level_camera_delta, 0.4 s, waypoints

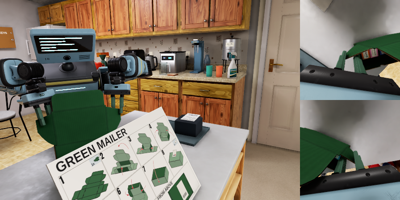R -427 280 787, 20 97 -12, -55 1 -84, 24. L -158 280 900, -4 97 -25, -99 -1 11, 24. Base. Camera 469, -1 25 97, 100 3 0

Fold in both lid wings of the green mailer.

R505500535505548506489 L473499521508463501489 B500500500
